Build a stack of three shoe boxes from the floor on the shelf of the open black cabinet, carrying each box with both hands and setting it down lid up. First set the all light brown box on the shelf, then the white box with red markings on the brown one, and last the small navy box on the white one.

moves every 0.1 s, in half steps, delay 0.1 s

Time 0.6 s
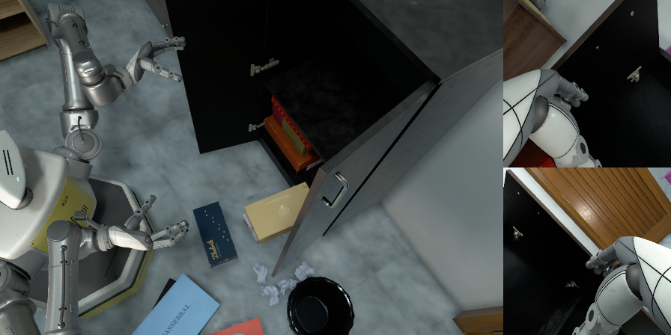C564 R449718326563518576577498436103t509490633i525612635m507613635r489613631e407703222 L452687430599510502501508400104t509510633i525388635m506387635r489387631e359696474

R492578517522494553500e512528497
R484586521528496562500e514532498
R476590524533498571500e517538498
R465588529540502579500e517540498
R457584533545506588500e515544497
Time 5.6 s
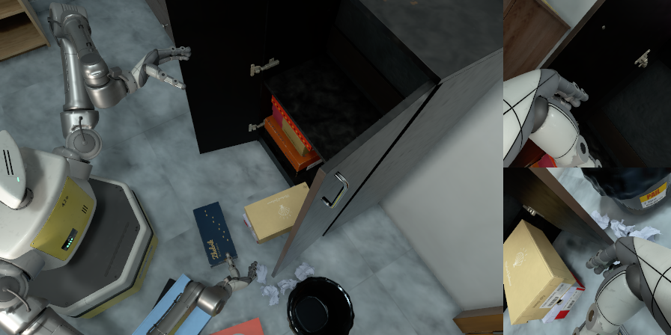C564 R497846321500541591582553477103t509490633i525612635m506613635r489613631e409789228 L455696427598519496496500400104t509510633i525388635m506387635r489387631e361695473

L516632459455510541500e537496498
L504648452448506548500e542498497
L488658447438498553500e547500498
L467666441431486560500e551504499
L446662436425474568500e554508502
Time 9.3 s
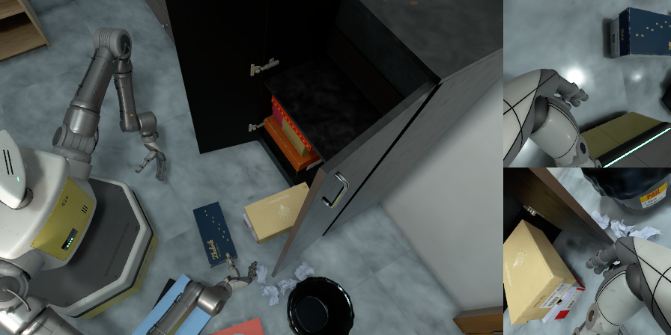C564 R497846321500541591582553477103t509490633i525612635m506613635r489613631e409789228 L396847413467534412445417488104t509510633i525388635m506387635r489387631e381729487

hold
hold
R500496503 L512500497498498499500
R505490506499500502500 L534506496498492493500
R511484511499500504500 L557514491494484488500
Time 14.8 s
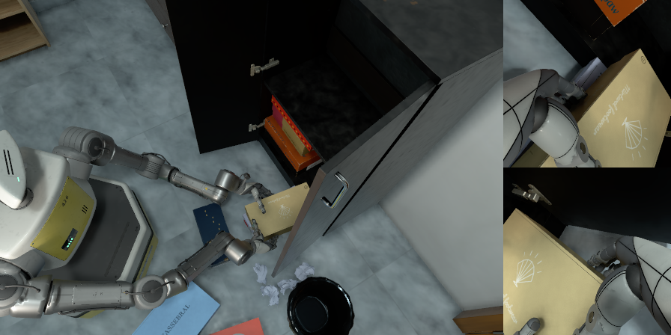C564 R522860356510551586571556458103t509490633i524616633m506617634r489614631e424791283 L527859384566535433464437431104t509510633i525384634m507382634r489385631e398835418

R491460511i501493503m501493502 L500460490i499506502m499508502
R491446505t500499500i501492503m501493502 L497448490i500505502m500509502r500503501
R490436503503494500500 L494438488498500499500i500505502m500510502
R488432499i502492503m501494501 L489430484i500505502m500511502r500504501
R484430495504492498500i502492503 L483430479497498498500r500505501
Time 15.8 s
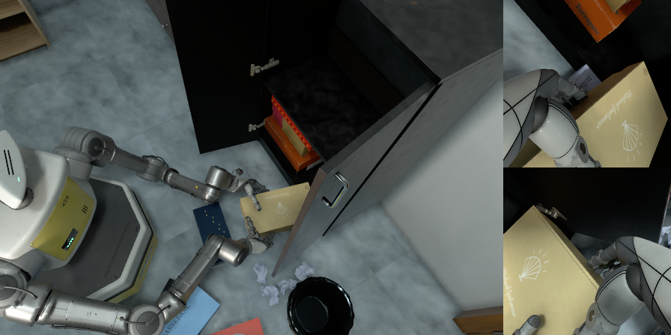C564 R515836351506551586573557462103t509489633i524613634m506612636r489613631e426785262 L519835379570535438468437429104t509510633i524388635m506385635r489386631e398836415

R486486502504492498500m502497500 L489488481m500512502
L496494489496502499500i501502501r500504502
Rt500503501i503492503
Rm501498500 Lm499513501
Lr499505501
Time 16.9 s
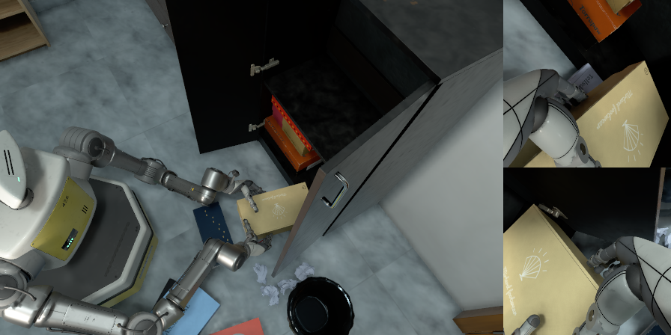C564 R513833349501549587574558467103t509491633i525615634m507614635r489613631e425783255 L516833377571535439469437428104t509510633i525390635m507386635r488387632e397837412

R482466497524480508500 L484468478497510498500m499514502
R478454493530478510500i502486504m500495501 L482458478497512498500i500499500
R475438490536480513500 L479446481497516498500
R472422494540482513500t500499500 L478432483498522499500m500516502
R470406497541488512500i502490503 L480416487502528501500m500517501r500505501
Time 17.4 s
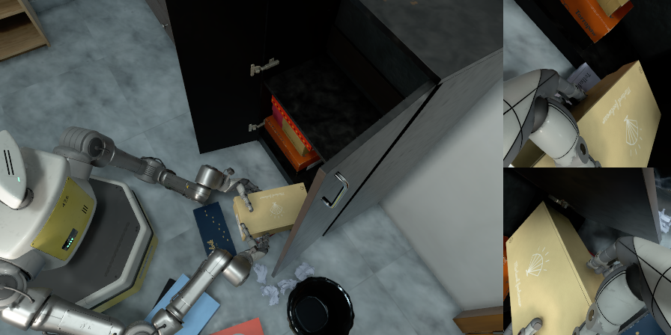C564 R509822343487528595570570489103t509492634i525609636m506612635r489613631e423780246 L511823375567536435464438430104t509511633i525387635m506384635r489386631e398836416

R468394503541494509500i502493502 L483404489504532501500m500518501
R467386510538496507500t500499500i502495501 L489394494503532500500i501503501m499518501
R468382516533498503500i501498501 L493388499498530499500m499518501
R468378521527500501500i501500500m502497501 L498382503496530499500t500498501i501505502m499519502
R469378527524502498500i501503499m503497501 L501380506497530498500
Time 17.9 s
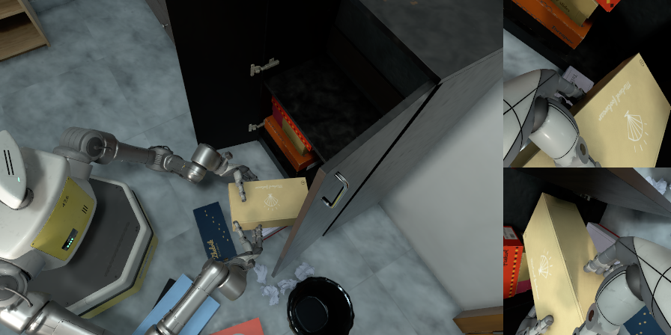C564 R503795341487501599565575507102t509490633i526604637m505613635r489613631e419778235 L507799377551540423451440437104t509512632i524385634m507386635r489388632e414825425

R471378534522504497500i501504499 L504380508497530498500t500497501
R473380538520506498500i500505498m503497502 L507380511497530498500i501506502m499519502r500503500
R477380543518508496500i500506498 L513380513496530499500t500497501m499520502r500502500
R482382549518510493500i499505498m504498503 L518382516498528499500
R492388557516510492500i499504499 L526390522498526499500t500496501i502507502
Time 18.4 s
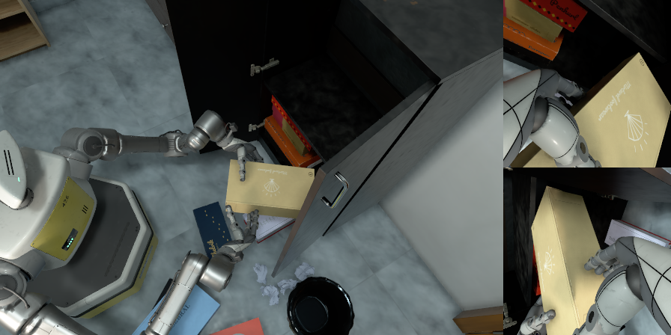C564 R498769346496492600567574509103t509490633i526609636m505611634r489613631e420771232 L509772382535539415439440448104t509511633i524385634m507385635r489388631e429810431

R501392567515510491500 L536394528498526499500i502508502m498521501
R518402577513510487500m504502502 L549406538498524499500m498521502r500501501
R534420587509510485500m504505501 L561422545500520497500i501508503
R552446593507510485500m503508501 L574448552500516497500t501495502i501508503m498521502
R565470596504508485500m503510500 L580472554500510497500i501509503m498522502
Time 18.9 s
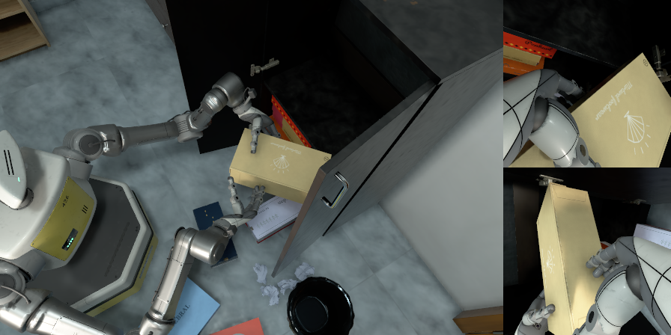C564 R504744362509487599574568502103t509490633i525613635m507605636r489613631e429766250 L522746396518541411430441459104t509511633i525385634m507386635r489387631e445781438

R574490598501506486500m503511500 L584494555500504497500i501510503
R577504597499506484500m502512500 L584508552502502497500r500501500
R576512592499506484500i500499500m502513500 L579514548i501511503m498523502
R569512587498504486500m502512500 L574516542500500497500
R561512578500502487500m502511500 L566516536500500497500i501512503
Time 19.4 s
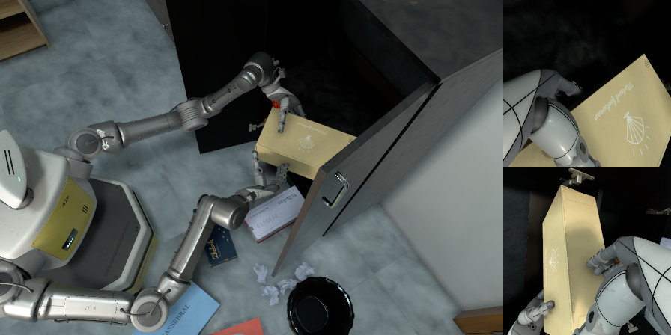C564 R524746382517491598580560492103t509490633i525612635m507611635r489613631e435761278 L545747414517544412429443458104t509510633i525385634m507385635r489386631e450767438

R556516571501502488500m503509500 L559518528m498524502
R547522560m503506501 L551524519498502499500i501513504m498525502
R535526550505496494500m503502502 L540530511i500514504
R520528536m502496503 L526534500t500499500i500516504
R506528528m502490504 L513534493i500516504m499526501
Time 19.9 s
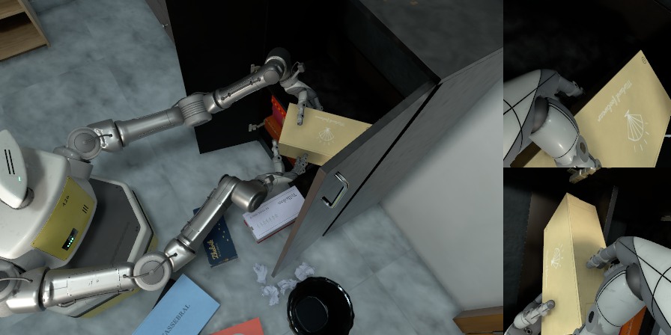C564 R539753393521494598582556486103t509490633i525613634m508627633r489613631e433753300 L559754424519546413429445455104t509508634i525386634m506385635r489387631e454758435

R492524519m501487505 L504532485t500502499r500499500
R484520518m500487504 L500526480t500503499
R481514518507492498500m498489504 L499522479496506502500t500503500
Rm498490503
Rm497490503 Li499511502m498518501
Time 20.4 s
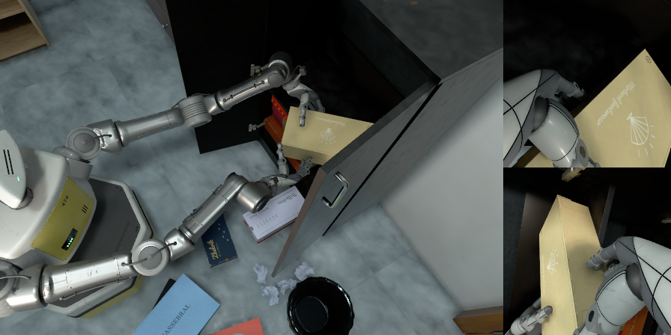C564 R542759393522494597582555484103t509490633i525612635m511616634r489613631e432754304 L561759426522547414429447453103t509512632i526392636m507392635r489387631e453760435

R477498520m496491503 Li498510502m498516502
Rm496491503 Lm498515502
Rm495493504 Lt500497501i498510502m498514502
Rm495495503 Lm498513502
Rm495498503 Lt501495501m498513502
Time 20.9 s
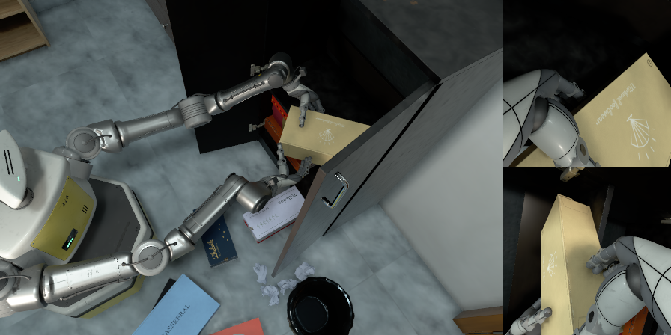C564 R542759393522494597582555484103t509490633i525612635m509608635r489613631e432754304 L561759426521547414429447454104t508513632i525392636m506392635r489387631e454760435

Rm495501502 Lm498512502
Rm495502502 Lt501494502m498511502
Rm495503502 Lt501494502
Rm496505502 Lt501493502i499511502m499510502
Rm496506502 Lt501493502m499510502
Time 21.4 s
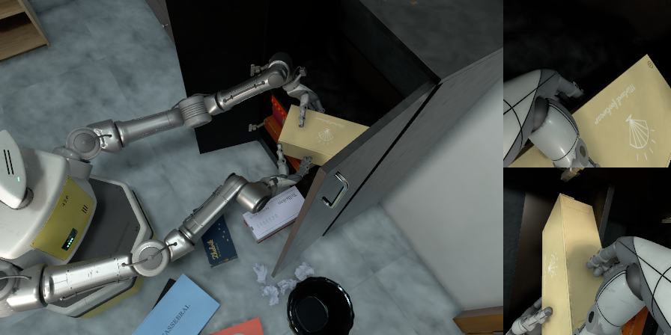C564 R542759393522494597582555485103t509490633i525612635m506607636r489613631e432754304 L561759426520547414429447454104t509512632i525390635m506390636r489387631e454760435

Rm496507502 Lt501493502m499509502
Rm496508501 Lt501493502
Rm496509501 Lt501492502m500509502
Rm496510500
R476496512503494500500m496511500 L499502489497502500500t501492502m500509502
R473494499500500500500m496512500 L500496500501498498500
R473494489500500500500m497510500 L501492511501498498500t501495501i499512503m499507501
R479494484 L499488517t500497500i499507501
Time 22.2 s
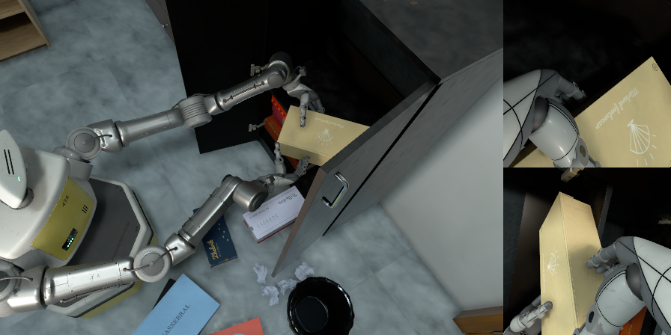C564 R539758393524496597582555482103t509490633i525612635m503619636r489613631e433759299 L561759427522548415430448452094t509508633i524399637m506396638r489387631e453759435

R477496487m503496499 L490486520499502504500m500497499
R468498496504496498500m504493499 L478488518503502510500i500500499m501492498
R458500505505494496500 L465490516505502516500t499504500i500501501m501492498
R451502510504492495500 L455492516506502522500i501495500m501494499
R447502512504492495500 L451494515508502526500i501490498
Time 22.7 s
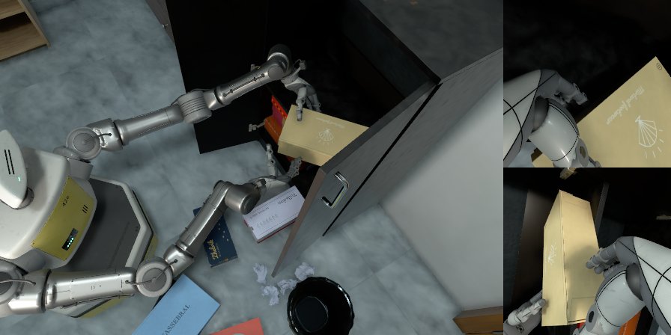C564 R530759393520493598584553487103t509490633i525612635m506613635r489613631e432768291 L555757432516552416435441452099t509509633i524400638m506389635r489387631e453754438

R446500514505492494500 L449494516508504526500t500501500i501488497
R452502513505494496500 L453498512506504525500
R460502512504494495500 L461502508505502519500
R475500509 L475502503503502512500
R489498504 L489498501
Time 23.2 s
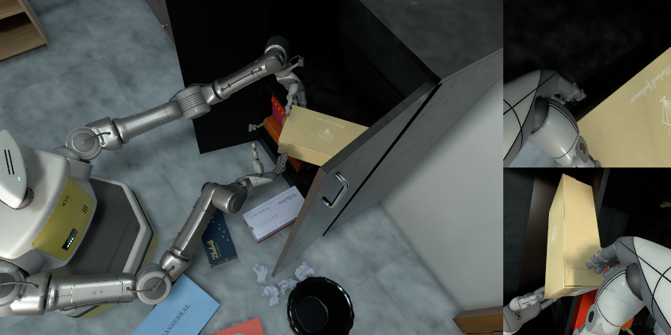C564 R520759396515490598586550492103t509490633i525612635m507613635r489613631e430777289 L545758435504558418446432450104t509510633i525388635m507388636r489387631e452751440

hold
hold
hold
R509500507 L495498494502502501500
R522506517502500501500 L490498487
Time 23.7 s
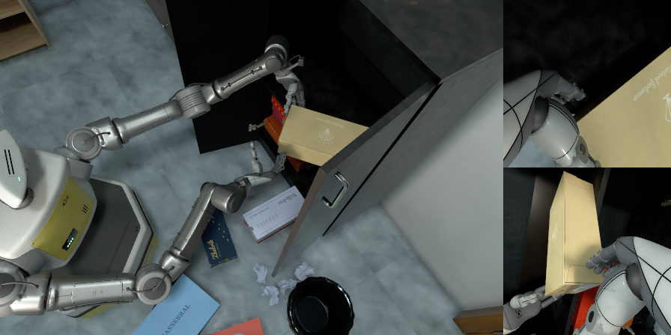C564 R519759397515489598586550492103t509490633i525612635m507613635r489613631e430777289 L544757435503558418446432450104t509510633i525388635m507388636r489387631e452751439

R524504521 L488500483
R515502519 L489500481
R506498515 L491496483
R501496516 L492498481
R503496512 L495500481497500500500i500505502m499506501
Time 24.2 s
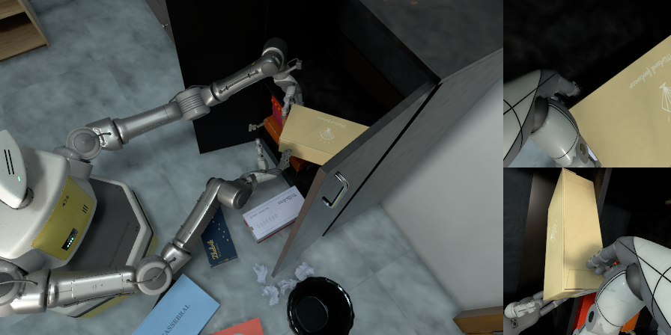C564 R524760400516490598585551491103t509490633i525612635m506610634r489613631e430773295 L542757432503559419446433449104t509510633i525383633m507382634r489385631e452754440

R507494508498498499500m501505501 L499500479496496499500m499508502r500503501
R513494503494496501500m501506502 L501502476494492498500i499509503m499510502r500504501
R517492498492496501500m501507502 L502502471492488497500i499510503m499511502r500505501
R521492496492496501500 L502502468492486494500i499511504m499513502r500506501
R524494496492496501500m500505501 L501502466492484494500i500512504m499514502
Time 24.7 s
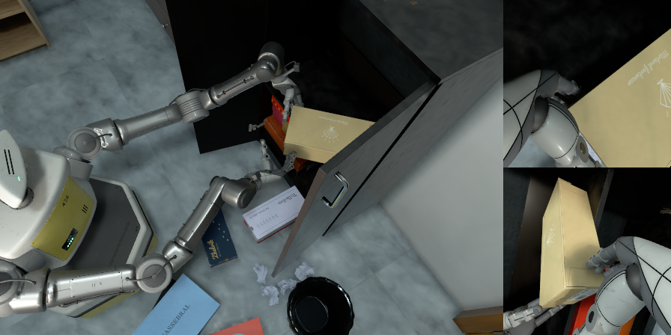C564 R529760398518497598584552486103t509490633i525612635m507613635r489613631e432767295 L543758429513559420449435444104t509510633i525382633m507382634r489385631e451760440

R524494496492496501500 L503500464492484494500i500513504m499514503
R524494496492496501500m499500502 L504502462493484492500i500514504m499514503r500504501
R521494496492496501500m499496502 L504502465493486492500i500513504m500514502r500503501
R517496501493496499500m499493503 L504500465495486494500i500513504m500513502r500500501
R512498501493496499500m499491503 L504498468494488495500r500497500
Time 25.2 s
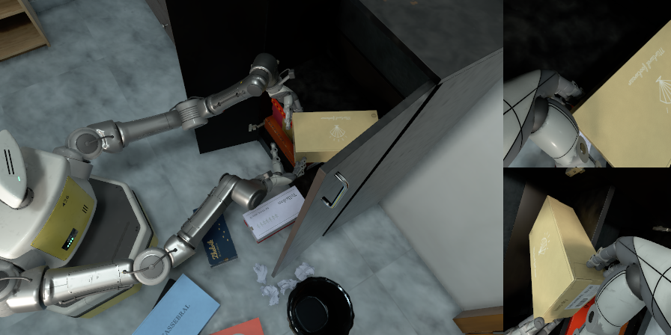C564 R538760393520508598583551479103t509490633i525613634m507620634r489613631e433754300 L545758423532556424456438435104t509510633i524386634m506387635r489390632e449771439

R508498503494496501500m499490503 L505498471494492495500i501513504
R499500507m499489502 L503498477495496496500
R491500511i499498501m498488502
Rm498488502
Ri499496501m498487502
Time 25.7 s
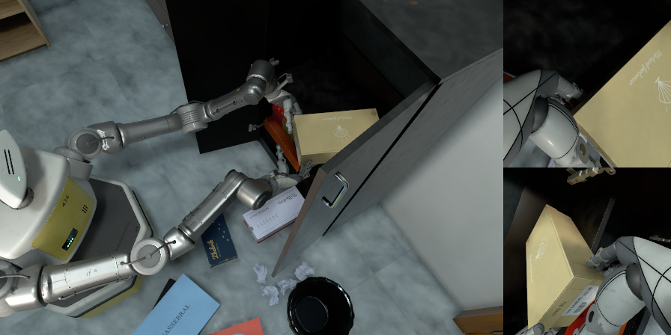C564 R542760392521513597583550476103t509490633i525613635m508618635r489613631e433750304 L545758421538556426459438433104t509510633i524388635m506388635r489387632e449773438

Ri499495501 Lm501509501
R488498509503496500500m497486502 L500498490496504499500
R494498501502498501500i500495501m497486502 L498498496500502500500
R496498492502498501500i500493502m498486502 L497498508502500501500
R495496481 L495496519m501505501
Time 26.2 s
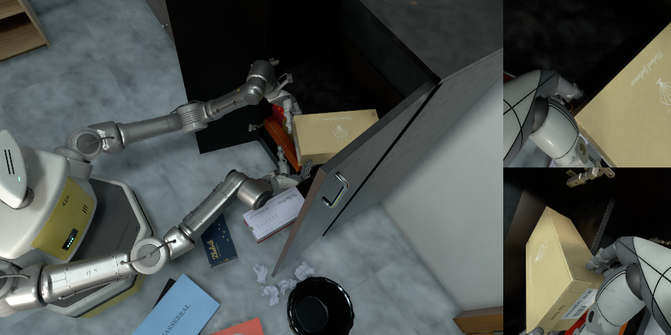C564 R542760391522514597583550474102t509490633i524607636m505609636r489613631e433749304 L545758422538557427460439431100t509510633i525393636m507394636r489387632e449773438

R488494476i500498501 L490494520497500498500i501505501m500501501
R480490477i500505499m501502500 L482492514498498496500i501500500m500494500
R469488484i501507498m501509499 L476496504498492493500i500492498m499492499
R463486486500500500500m501510498 L476500499496486489500i499490498
R460486489i500503499 L475508496495480484500m500496499
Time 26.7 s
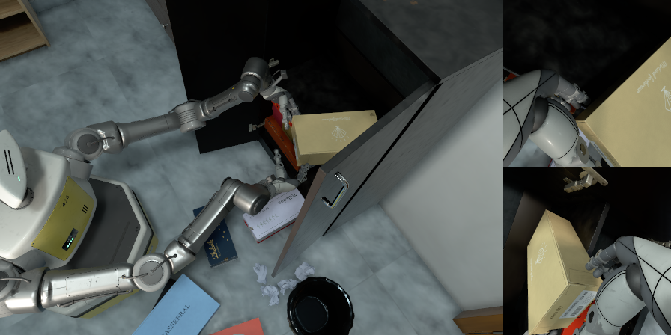C564 R537758386521513597583550475103t509490633i525611635m506610636r489613631e435754291 L541758425545553428461439431104t509510633i525391636m506389636r489387632e445778441

R462486491500500500500 L476512494495478481500
R463488492500500500500i500501500 L481516492493474479500
R462488493500502500500 L482518491492472478500
R463490492499502502500 L485520491492472478500
R464490495 L485522491493472477500
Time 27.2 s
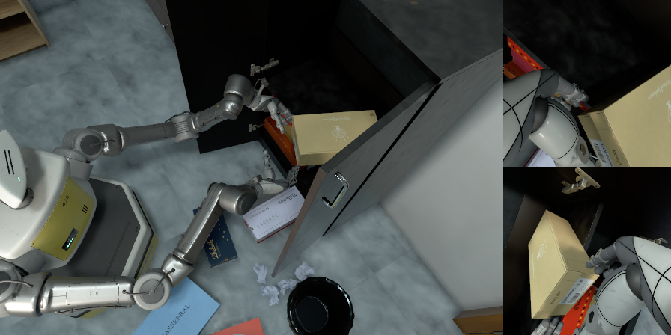C564 R528755384523514596582550473103t509490633i525613635m506612635r489613631e435759282 L537762424570538439467442426104t509510633i525390635m507388636r489387632e437796438

R465494493498500499500 L486526489493472477500
R465498493498502499500 L483528489491472475500
R459510491497504498500 L473538489490480474500
R453528489498504496500 L459552488491490473500
R459546488499504492500 L452554493492506481500
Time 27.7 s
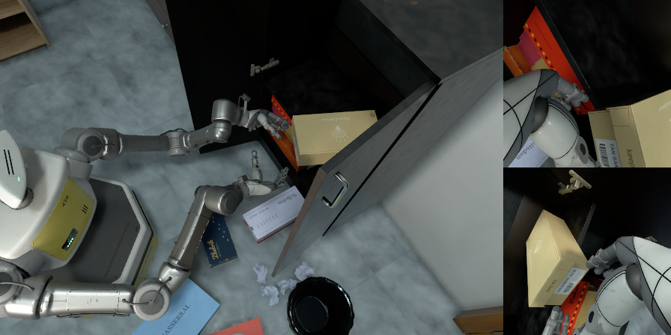C564 R519756382526516595582549470103t509490633i525613635m506612635r489613631e434764277 L533769423586519452470442424104t509510633i525389635m507387636r489387632e429811431

R472556491499504492500 L454546497495524491500
R484558495501504493500 L460534502498536499500
R492554497501502493500 L465528503502538504500
R498554493501502493500 L470522502502538507500
R499558489501500493500 L477520500503538510500
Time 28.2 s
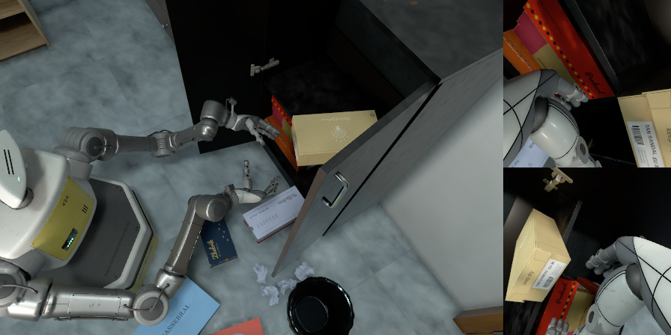C564 R514772380530514594584542466103t509490633i525613635m506612635r489613631e428782274 L521781422571514431449441437104t509510633i525389635m507387636r489387632e409821438

R499568484501498493500 L486520492503536515500
R500580480501496493500 L495522481504532521500
R505588471499492494500 L511522466505524526500
R507594462499488494500 L530520452508512532500
R509590456500486497500 L544518443510500533500
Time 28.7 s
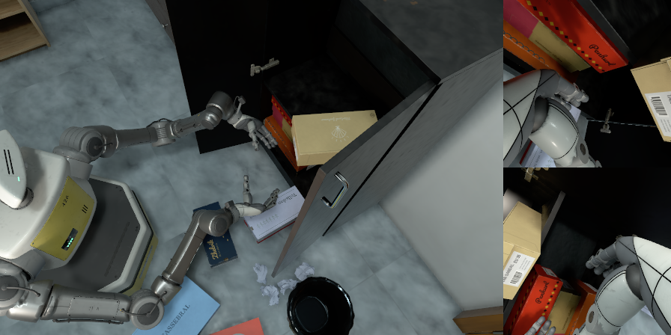C564 R515793374526513596588537471103t509490633i525613635m506612635r489613631e421796270 L522788414548528417448433447104t509510633i525389635m507387636r489387632e415813445

R509582456498486499500 L549516440510490533500
R510574457496486502500 L545522439511482531500
R510572457492486504500 L536534437512476527500
R512570461489488507500 L521556438514472521500
R513566464485490509500 L504574442516472515500
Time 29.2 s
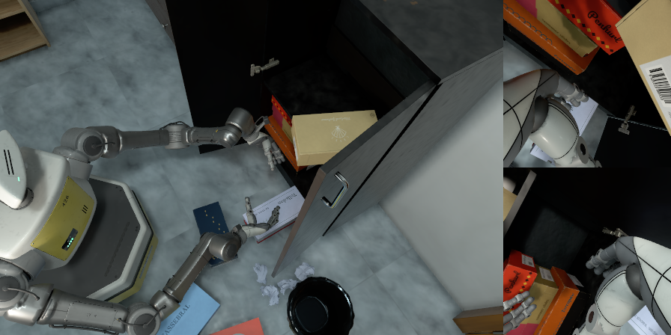C564 R517815364513518598591538481103t509490633i525613635m506612635r489613631e420795262 L532798399551549429476429434104t509510633i525389635m507387636r489387632e430807435

R512558469484494511500 L488584450515472509500
R510546475481496511500 L476584459515474504500
R508538481481498511500 L469580466513478500500
R505528486484500511500 L468572473512482497500
R505524491485500509500 L470564480511484496500
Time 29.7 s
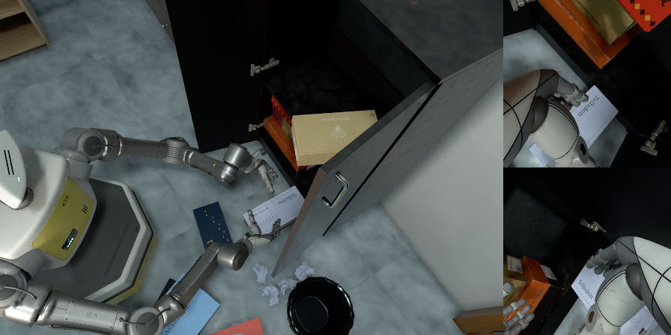C564 R520828357508532594587544478103t509490633i525613635m506612635r489613631e426784260 L527820390563558448494437422104t509510633i525389635m507387636r489387632e424818425

R503518492487500507500 L472554484508486496500
R502510497491500505500 L480534490505490496500
L491514495503496500500
R498498499
hold
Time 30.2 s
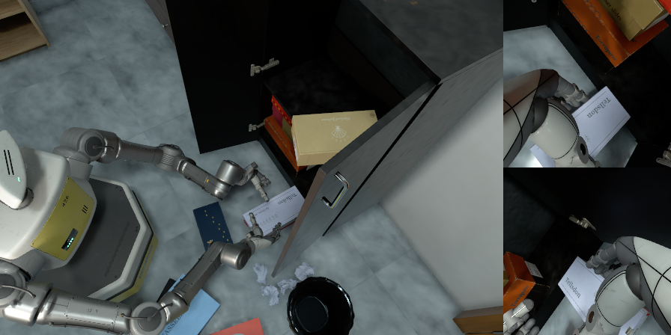C564 R520831356506538592585546475103t509490633i525613635m506612635r489613631e428779262 L523828388567559456499441419104t509510633i525389635m507387636r489387632e419823422

R498498499
R499504502 L500502500
R499516502e502516504 L500516500e502516504
R498532499e502534501 L498532499e502534504
R498546499e499548502 L498546499e499546502
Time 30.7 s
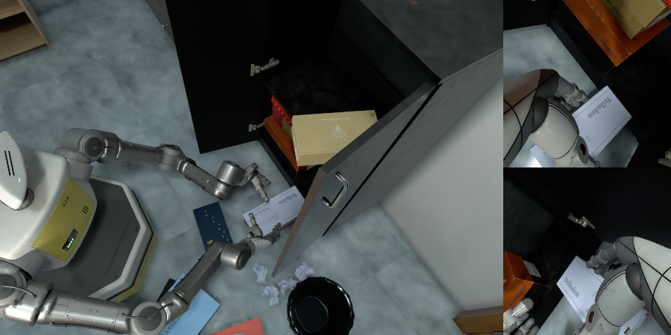C564 R520835356506538592585546475103t509490633i525613635m506612635r489613631e428783262 L523832388567559456499441419104t509510633i525389635m507387636r489387632e419827422

R498548499e498548506 L500548500e496546499
R498546499e499544504 L500546500e496544499
R498542499e500542503 L500540500e498544499
R499538502e500542503 L498538499e500544500
R499540502e500544503 L498540499e500544500
